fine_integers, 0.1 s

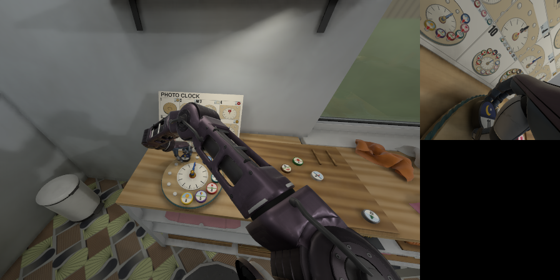R 568 -161 40, -30 -16 -94, 41 -91 3, 38, tips 13 13 104, 19 63 105, 5 64 104, -9 36 47, -18 35 43. Base. Camera 124 -42 555, 64 -37 -67, -50 -87 0
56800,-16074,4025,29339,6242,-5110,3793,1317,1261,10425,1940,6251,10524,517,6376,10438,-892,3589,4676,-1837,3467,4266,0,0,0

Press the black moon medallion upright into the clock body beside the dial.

56746,-16080,3652,29310,6248,-5030,2321,1348,3369,10020,1827,5187,10326,517,5327,10140,-910,3610,4645,-1803,3465,4267,-10,-9,-3
